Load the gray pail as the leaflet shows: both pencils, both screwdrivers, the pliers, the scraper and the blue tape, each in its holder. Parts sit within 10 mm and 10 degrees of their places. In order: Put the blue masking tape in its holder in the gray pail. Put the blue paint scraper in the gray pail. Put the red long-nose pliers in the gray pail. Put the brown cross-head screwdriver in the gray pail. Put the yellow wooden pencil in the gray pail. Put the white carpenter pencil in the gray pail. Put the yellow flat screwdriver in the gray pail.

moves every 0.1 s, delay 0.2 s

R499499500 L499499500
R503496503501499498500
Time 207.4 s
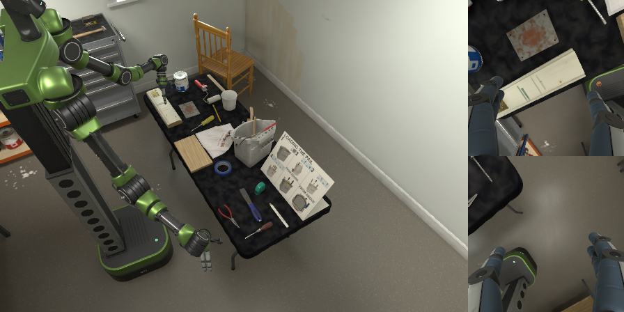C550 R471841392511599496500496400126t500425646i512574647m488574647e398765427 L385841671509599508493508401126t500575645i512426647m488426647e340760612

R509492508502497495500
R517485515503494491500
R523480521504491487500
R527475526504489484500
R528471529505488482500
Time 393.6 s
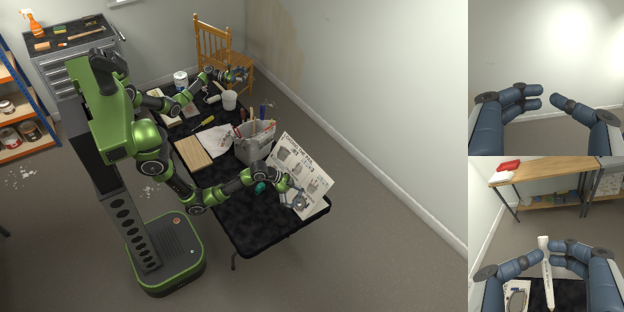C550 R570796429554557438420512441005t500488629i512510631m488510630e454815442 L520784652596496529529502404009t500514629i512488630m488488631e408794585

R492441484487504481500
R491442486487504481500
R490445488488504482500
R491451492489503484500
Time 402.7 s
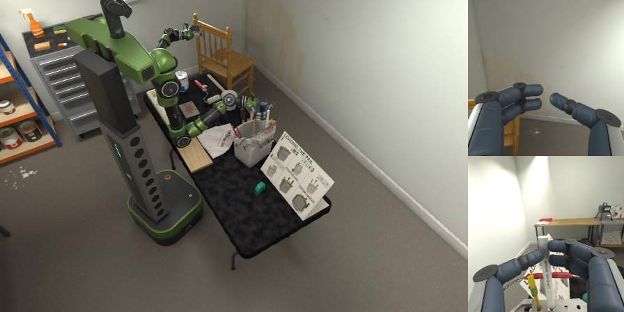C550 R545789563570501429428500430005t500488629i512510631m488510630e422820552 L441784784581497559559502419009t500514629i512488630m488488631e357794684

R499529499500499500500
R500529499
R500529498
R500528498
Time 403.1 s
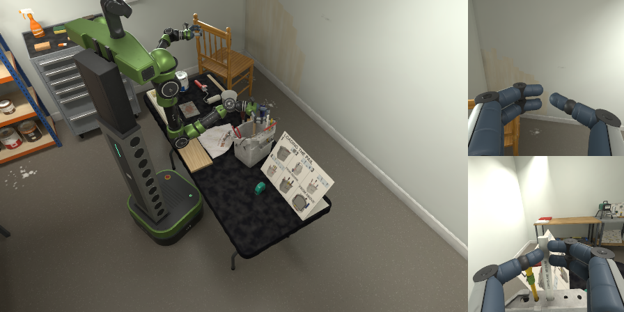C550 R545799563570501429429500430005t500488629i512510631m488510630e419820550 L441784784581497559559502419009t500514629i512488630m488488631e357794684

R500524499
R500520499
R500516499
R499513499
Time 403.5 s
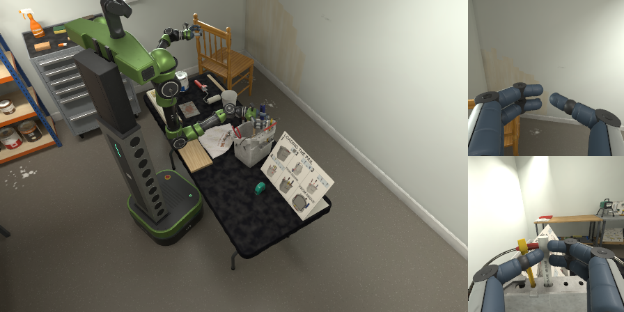C550 R545808563570501429429500430005t500488629i512510631m488510630e418820549 L441784784581497559559502419009t500514629i512488630m488487631e357794684

R499508499
hold
hold
hold
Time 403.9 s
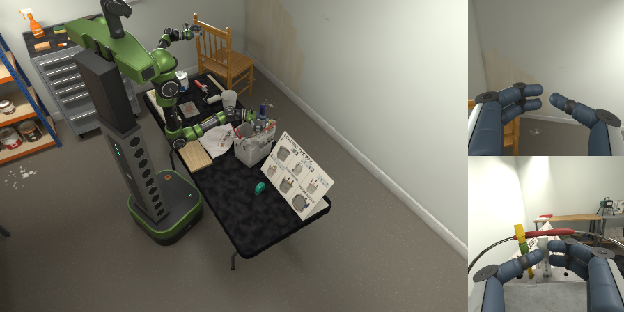C550 R545812563571501429429500429005t500488629i512510631m488510630e417820549 L441784784581497559559502419009t500514629i512488630m488487631e357794684

Rt500507496i500494497m500495498
Rt500502499i500498499m500498499
Rt500499500i500501500m500501500
Rt500498500i500502500m500502500
Rt500496500i500504500m500504500
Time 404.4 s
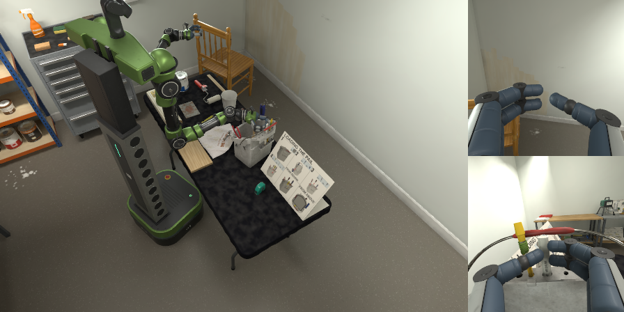C550 R545812563571501429429500429005t500488629i512510631m488510631e417820549 L441784784581496559559502419009t500514629i512488630m488487631e357794684

Ri500505500m500504500
Ri500503500
Ri500502500m500502500
hold
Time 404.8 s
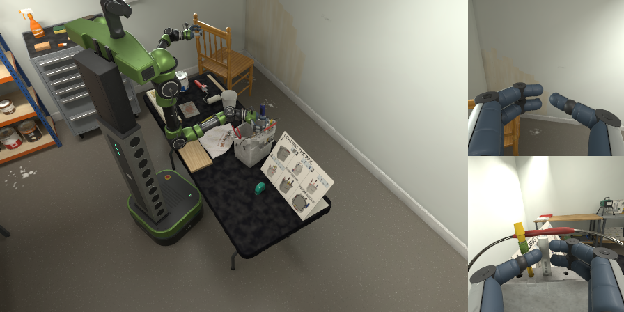C550 R545812563571501429429500429012t500485629i512514631m488514631e417820549 L441784784581496559559502419009t500514629i512488630m488488631e357794684

hold
Rt500499501
hold
R499499500
R493497506
R486494513
R480487519
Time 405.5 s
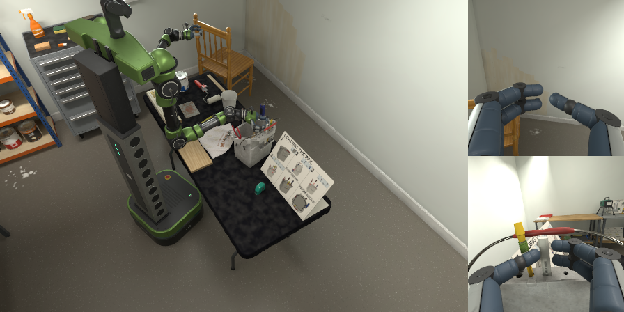C550 R545812563570501429429500430015t500484630i512515631m488515631e417820549 L441784784581497559559502419009t500514629i512488630m488488631e357794684

R478480521
R480472518
R484468515
R489470510
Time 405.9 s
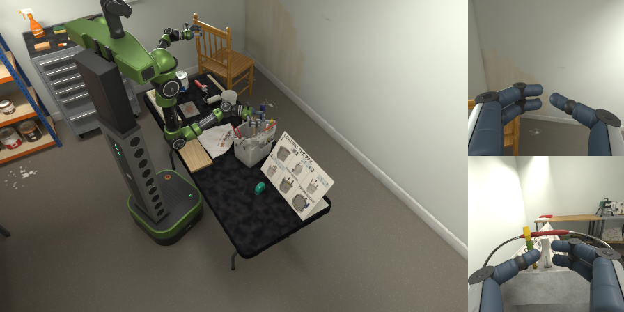C550 R538806570571501429429500429015t500484630i512515631m488515631e416820548 L441784784581496559559502419009t500514629i512488630m488488631e357794684

R493476507
R496485502
hold
hold
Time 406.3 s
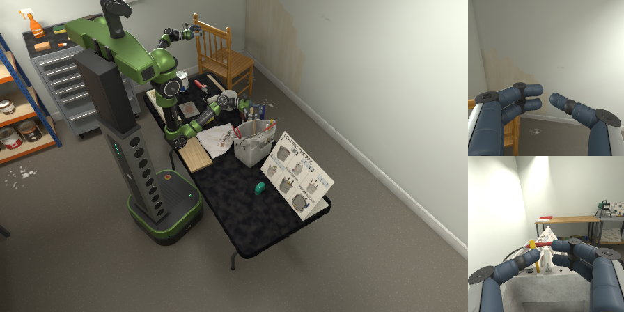C550 R535797573571502429429500429015t500484630i512515631m488515631e418820549 L441784784581497559559502419009t500514629i512488630m488487631e357794684

R499500499
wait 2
Rt500493506i500507506m500507506
Rt500475516i500524516m500524516
Rt500454517i500540517m500540517
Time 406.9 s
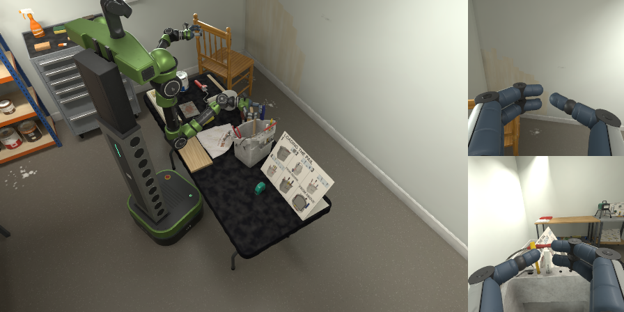C550 R535797573571501429429500429017t500482631i512516632m488516632e418820549 L441784784581496559559502419009t500514629i512488630m488488631e357794684

Rt500453510i500546510m500546510
Rt500467502i500533502m500533502
Rt500481497i500520498m500519498
Ri500511498m500511498
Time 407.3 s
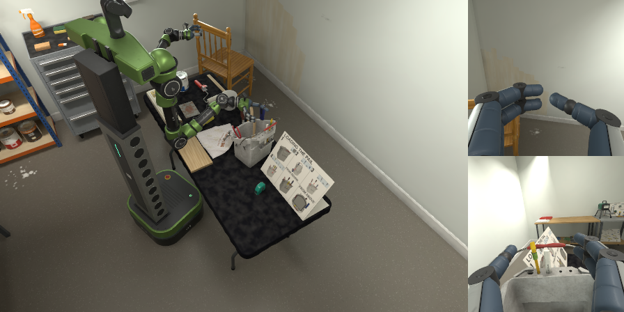C550 R535797573571501429429500429113t500433648i512563649m488563649e418820549 L441784784581496559559502419009t500514629i512488630m488488631e357794684

hold
R501498500t500503499i500497499m500497499
R505494508503499500500t500512500i500489500m500488500
R510489519506497500500t500512500i500489500
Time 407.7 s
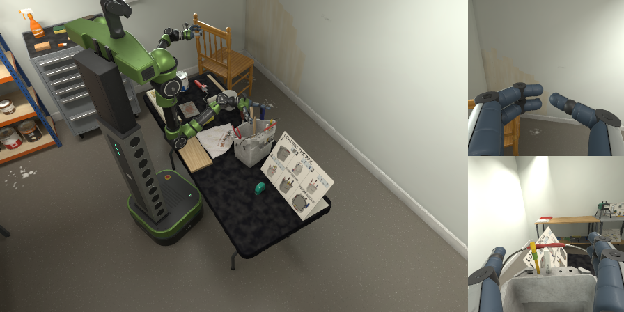C550 R535797573571501429429500429126t500426645i512573647m488572647e418820549 L441784784581496559559502419009t500514629i512488630m488487631e357794684

R516482532509494500500t500512500i500489500m500489500
R520478542511492501500t500511500i500489500m500489500
R521475550512490502500t500511500i500489500m500489500
R520474555511488504500t500511500i500489500m500489500
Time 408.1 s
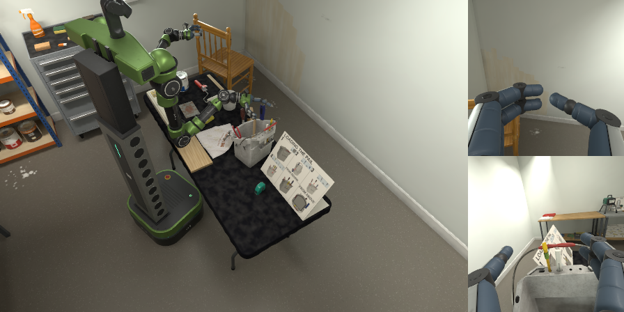C550 R539792583574508433433506426099t500441646i512558647m488557647e425820554 L441784784581497559559502419009t500514629i512488630m488488631e357794684

R517476558509487506500t500511500i500489500m500489500
R514478561507485507500t500511500i500489500m500489500
R509484563505483509500t500511500i500489500m500488500
R505488564504481510500t500512500i500489500m500488500
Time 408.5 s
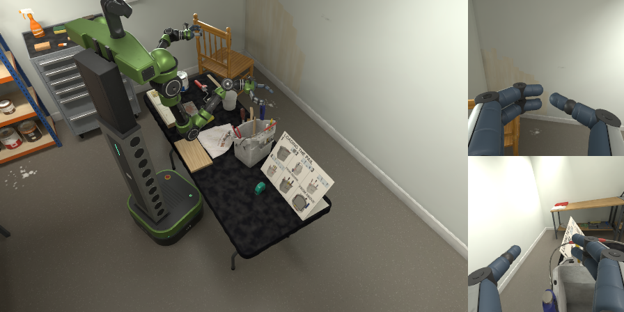C550 R546784603582519446443511418073t500454646i512545647m488544647e436817566 L441784784581497559559502419009t500514629i512488630m488487631e357794684

R500496563502480511500t500503500i500498500m500499500
R495502561500480512500t500505499i500496499m500496499
R489510558499480512500t500504500i500496500m500496500
R485516554498480513500t500505500i500495500
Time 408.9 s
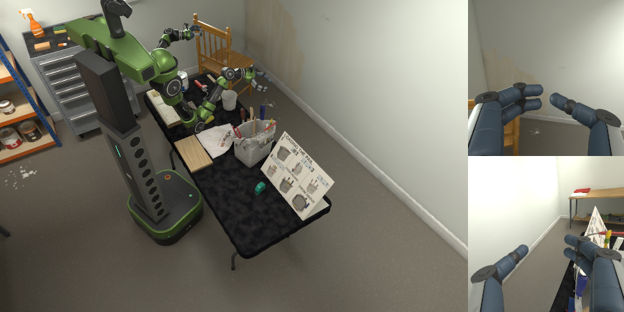C550 R547783626589531466462508408057t500463646i512537647m488536647e442814575 L441784784581497559559502419009t500514629i512488630m488487631e357794684

R480522550497480514500t500501500i500499500m500499500
R477526546497480514500t500508499i500494499m500494499
R473532542497481515500t500501500i500498500m500499500
R469536538497482515500t500505499i500496499m500496499
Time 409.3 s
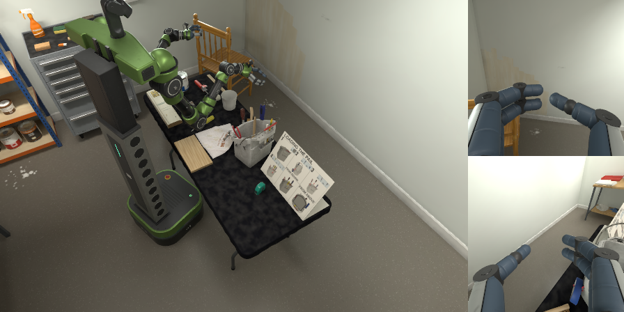C550 R541790645588545485484500401048t500468645i512533647m488532646e443812579 L441784784581496559559502419009t500514629i512488630m488488631e357794684

R466540534497483516500t500498500i500500501m500501500
R462542531497483517500t500498500
R460543527497484518500
R458544522497485518500
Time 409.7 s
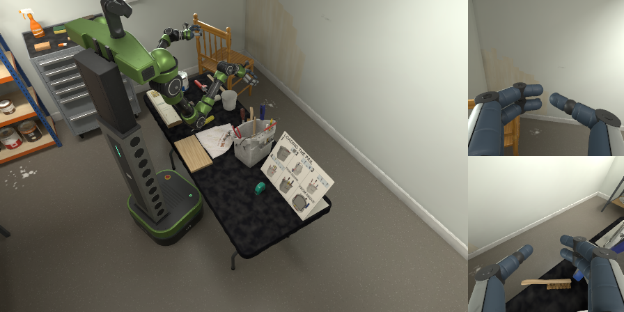C550 R529803658580560501505495400044t500470645i512531647m488530646e441812580 L441784784581496559559502419009t500514629i512488630m488488631e357794684

R456545518496486518500i500500499
R455545515496487518500
R453545511496487518500
R452545508495488518500
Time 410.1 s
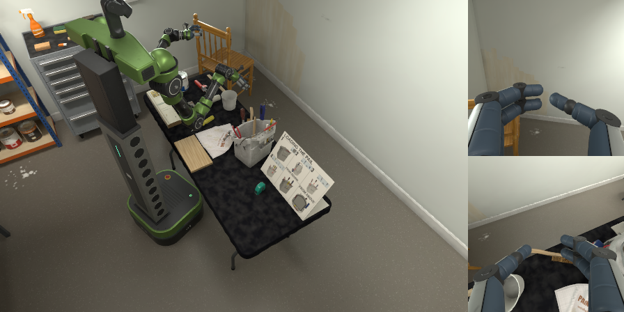C550 R514819666565575510523493403045t500468645i512531647m488531646e438814578 L441784784581496559559502419009t500514629i512488630m488488631e357794684

R452544504495488518500
R451544501494489519500
R450543498494489518500
R449543496493489518500
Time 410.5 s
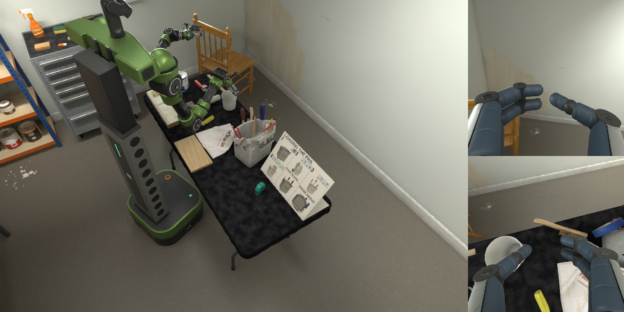C550 R497835668546588513538494408045t500468645i512531646m488531646e435815576 L441784784581496559559502419009t500514629i512488630m488488631e357794684

R449543493493489518500
R450541492492489518500
R450541489492488517500
R451540487492487517500
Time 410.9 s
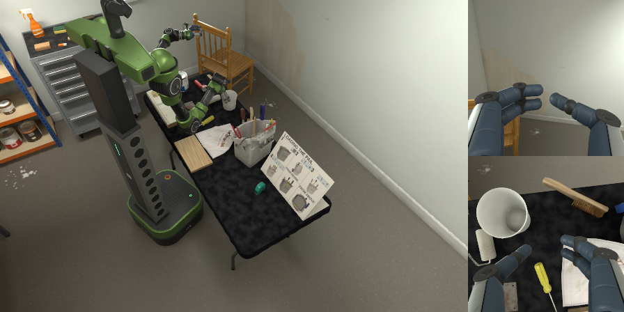C550 R479851667525596509551495414045t500468645i512531646m488531646e432816573 L441784784581496559559502419009t500514629i512488630m488488631e357794684

R456536487493487515500
R462530488494488513500
R472523490496490509500
R480517492497493507500
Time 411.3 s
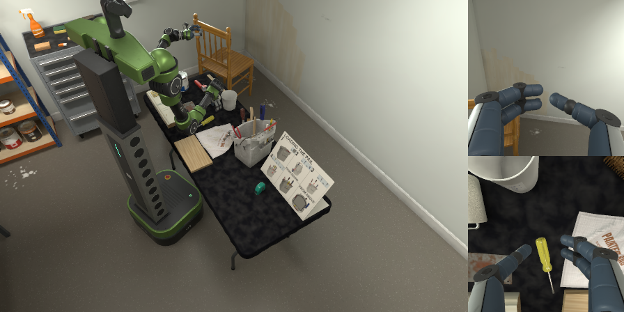C550 R463864663506600502564498423045t500468645i512531646m488531646e430817571 L441784784581496559559502419009t500514629i512488630m488488631e357794684

R489509495
hold
hold
R500500499
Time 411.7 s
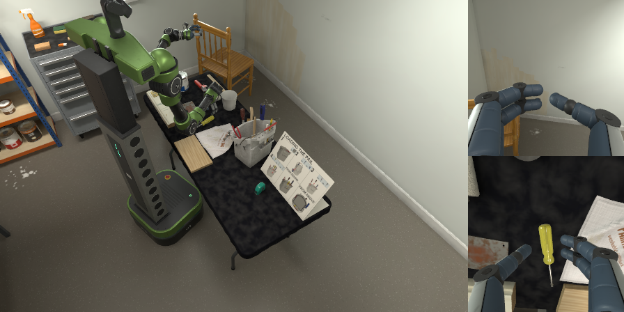C550 R457868661500600500569500427045t500468645i512531646m488531646e430817571 L441784784581496559559502419009t500514629i512488630m488487631e357794684

hold
R500501499500499500500
R500510499
R500521499500498500500
R500530500500498500500
R500533500501498500500
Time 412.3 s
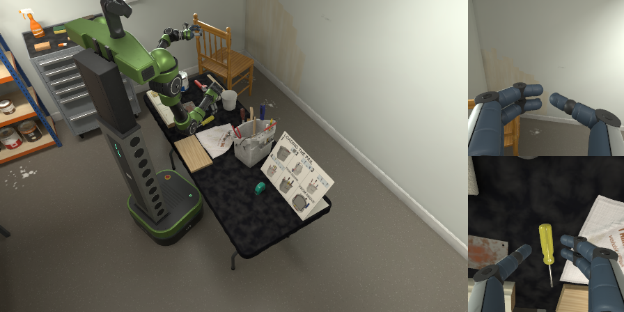C550 R457870661500600500569500428045t500468645i512531646m488531646e430817571 L441784784581496559559502419009t500514629i512488630m488487631e357794684

R500529500
R500524499
R501518498
R501513498500500500500
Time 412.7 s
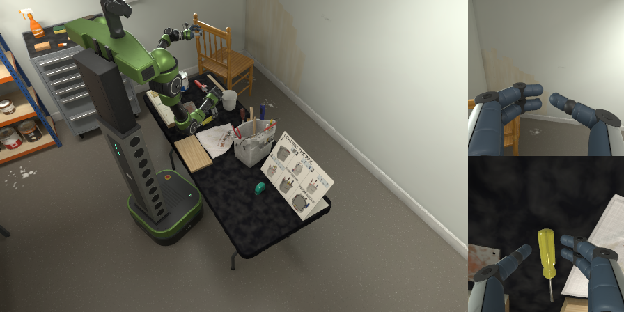C550 R457881661500600500571500429045t500468645i512531646m488531646e430817572 L441784784581497559559502419009t500514629i512488630m488488631e357794684

R500508499
hold
hold
R500499499
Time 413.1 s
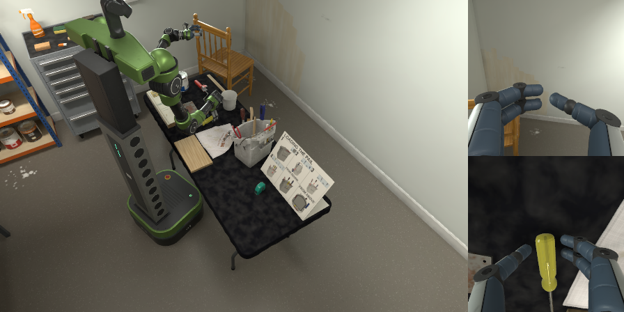C550 R457886661500600500571500429045t500468645i512531646m488531646e431817572 L441784784581496559559502419009t500514629i512488630m488487631e357794684

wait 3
R500499498t500504500i500496500m500496500
hold
Rt500504500i500496500m500496500
Rt500504500i500496500m500496500
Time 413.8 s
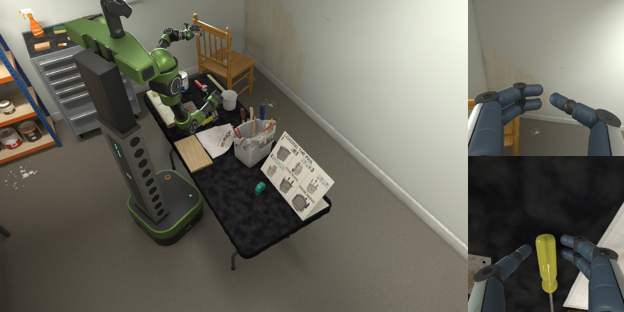C550 R457886661500600500571500429042t500470645i512529646m488529646e431817572 L441784784581496559559502419009t500514629i512488630m488488631e357794684

Rt500504500i500496500m500496500
R500499499t500504500i500496500m500496500
Rt500504500i500496500m500496500
Rt500504500i500496500m500496500
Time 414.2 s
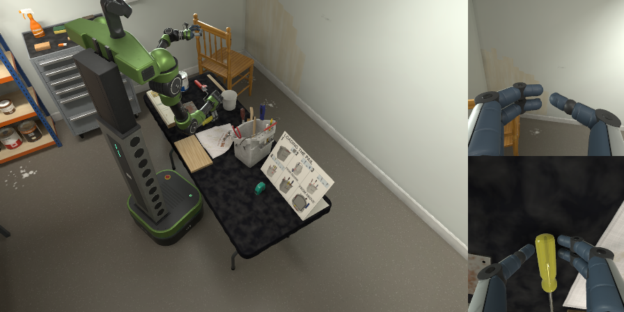C550 R457885661500600500571500429033t500475645i512525646m488524646e431817572 L441784784581496559559502419009t500514629i512488630m488487631e357794684

Rt500504500i500496500m500496500
Rt500500501i500501500m500501500
Rt500507498i500495499m500495499
R500499499t500516494i500489497m500489497
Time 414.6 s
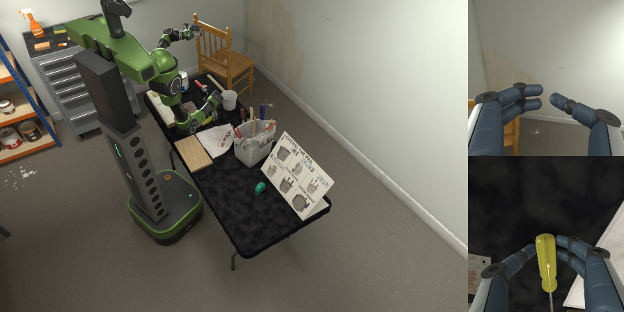C550 R457885661500600500571500429027t500477646i512522647m488522646e431817572 L441784784581496559559502419009t500514629i512488630m488488631e357794684

R500495499t500521491i500484495m500484495
R500489499i500484494
R500483499t500519492i500482494m500483494
R500479499
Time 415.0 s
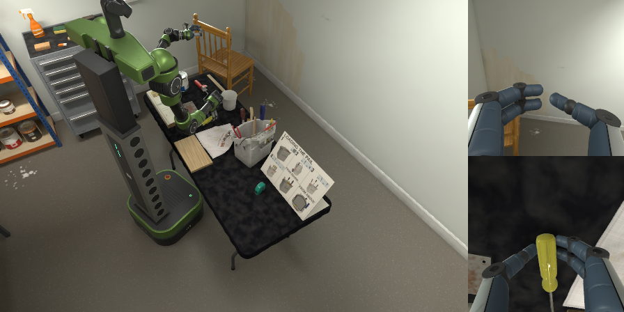C550 R457885661500600500571500429024t500480644i512522646m488521646e430817572 L441784784581497559559502419009t500514629i512488630m488488631e357794684

R499474498
R499471498
R500472499
R500477499
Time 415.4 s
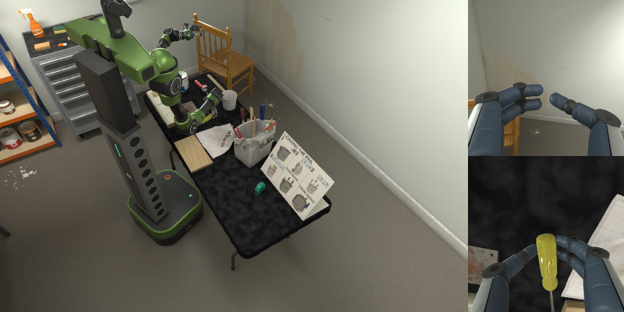C550 R457877661500600500571500429024t500480644i512521646m488521646e430817571 L441784784581496559559502419009t500514629i512488630m488487631e357794684

R500486499
R500493499
hold
hold
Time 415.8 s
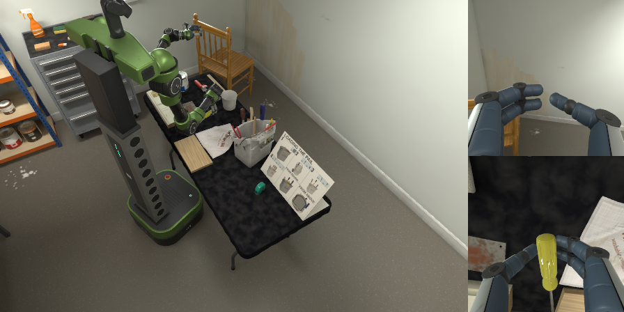C550 R457870661500600500571500429024t500480644i512521646m488521646e430817571 L441784784581496559559502419009t500514629i512488630m488488631e357794684

hold
R505494501502502497500
R511488504504505494500
R518480506506508491500
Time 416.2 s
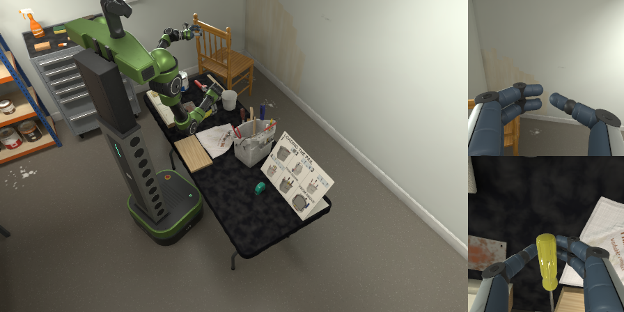C550 R458870661501600500571500429024t500480644i512521646m488521646e430817571 L441784784581496559559502419009t500514629i512488630m488487631e357794684

R523474507508510488500
R527468507510512486500
R529464506511514485500
R531462504511514486500
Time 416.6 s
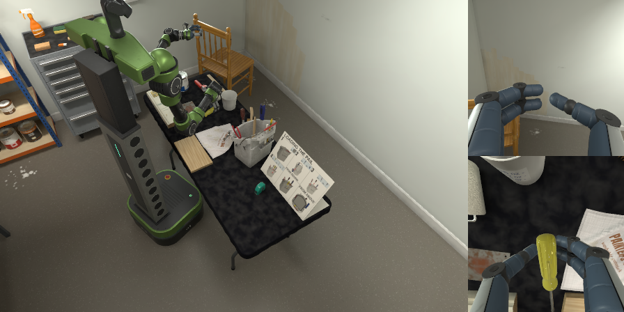C550 R465862664514599508562498422024t500480644i512521646m488521646e429818569 L441784784581496559559502419009t500514629i512488630m488487631e357794684

R532461501511515486500
R532460499511515486500
R532459496511516486500
R532459493511516486500
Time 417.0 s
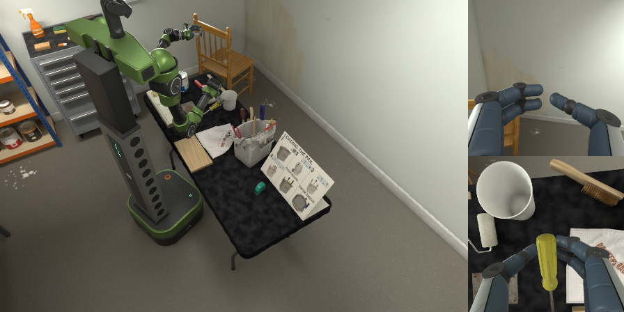C550 R477849665532593517547500412024t500480644i512521646m488521646e428818566 L441784784581496559559502419009t500514629i512488630m488488631e357794684

R532458490511516487500
R531457488511516487500
R531457486511516487500
R531457482510516487500t500518493m500482493
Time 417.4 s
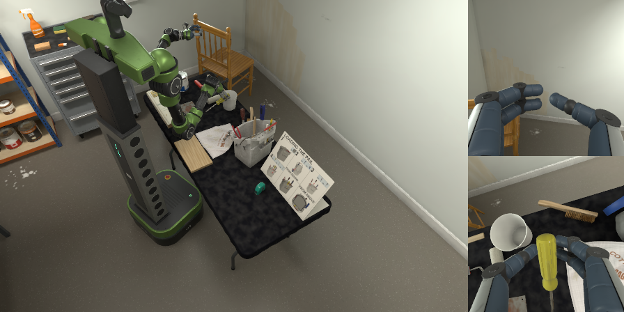C550 R488835663550584521530506405024t500480644i512521646m488521646e427819563 L441784784581496559559502419009t500514629i512488630m488488631e357794684

R531456479510516487500
R530455476510516487500
R529455474510517487500
R528456471510517487500
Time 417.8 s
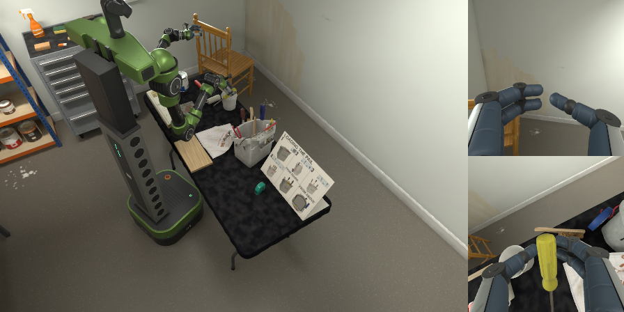C550 R499819657566573520513515402024t500480644i512521646m488521646e426819561 L441784784581496559559502419009t500514629i512488630m488488631e357794684

R528456469509517486500
R527456465508518486500
R525456463507518486500
R523457459506519487500
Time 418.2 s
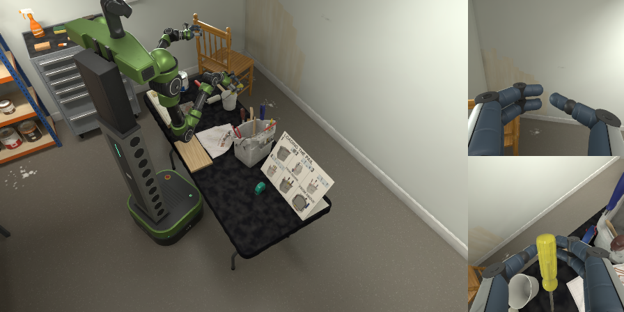C550 R510804647579560512496525403024t500480644i512521646m488521646e425819559 L441784784581496559559502419009t500514629i512488630m488488631e357794684

R522458457504519487500
R520459454502520487500
R518461453501520488500
R514464451499521489500
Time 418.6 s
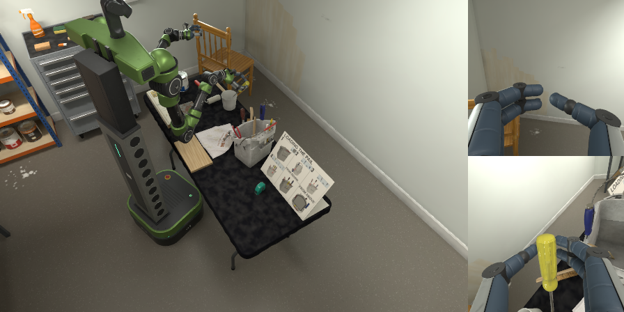C550 R518789632589546497479533408024t500480644i512521646m488521646e426819559 L441784784581496559559502419009t500514629i512488630m488487631e357794684

R512466450497521490500
R509469449495522491500
R508471449494521493500
R506474450492522494500
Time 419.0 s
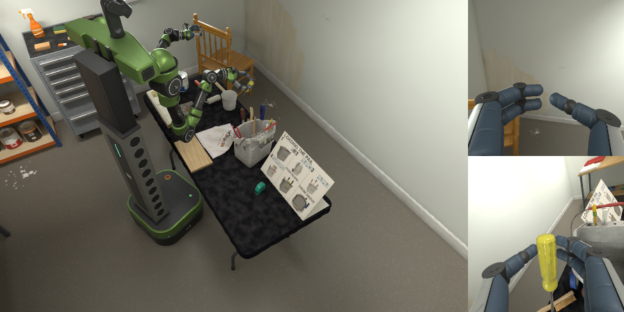C550 R523777615590535474462534414024t500480644i512521646m488521646e427819561 L441784784581496559559502419009t500514629i512488630m488487631e357794684

R505477450491521496500
R505480451490521498500
R505482452489521499500
R507484453488520500500
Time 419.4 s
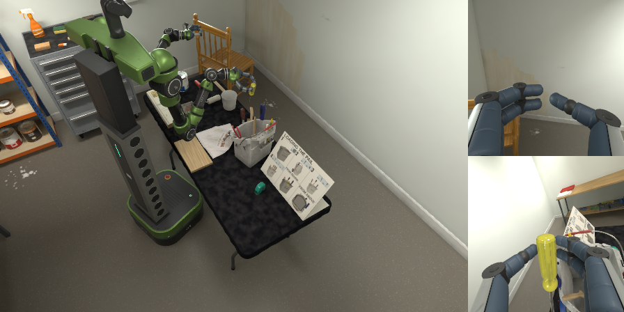C550 R525769597582526449443529423024t500480644i512521646m488521646e430818563 L441784784581496559559502419009t500514629i512488630m488487631e357794684

R509486454487519501500
R513488454486518502500
R516490454485518503500
R520492455485516504500t500517494i500482493
